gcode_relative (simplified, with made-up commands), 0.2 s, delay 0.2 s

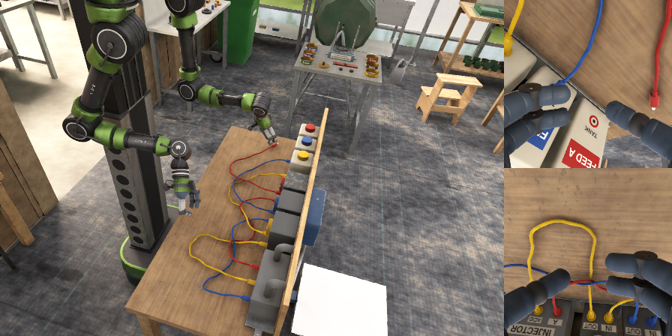R 300 -296 940, 33 -12 -94, -5 99 -14, 29, tips 0 -24 129, 12 23 131, -12 23 131. L 480 215 953, 40 -1 -92, -56 79 -25, 29, tips 0 23 129, 12 -23 131, -12 -23 131. Base. Camera 650 -1029 1895, -14 73 -67, 96 26 8

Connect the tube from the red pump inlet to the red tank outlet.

T1 G91 G1 X0.0 Y0.0 Z0.0 A0.0 B0.0 C0.0 S29.7
T2 G91 G1 X-5.6 Y38.0 Z-22.3 A-2.0 B-0.3 C4.6 S29.3
